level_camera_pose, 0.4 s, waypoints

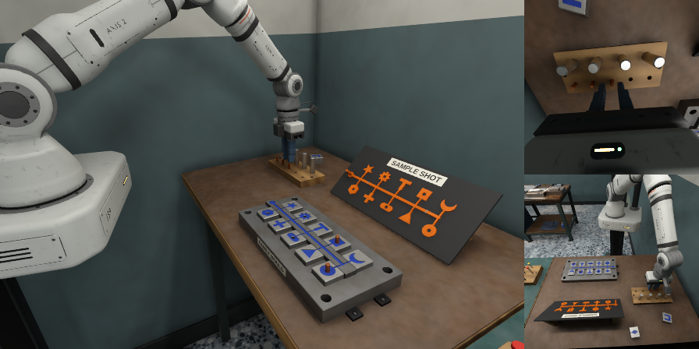R 71 336 911, 0 100 0, 44 0 -90, 21. Base. Camera 400, -2 40 92, 100 4 0
R518584478500600500544500410021 B500500500

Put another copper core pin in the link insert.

R518589478
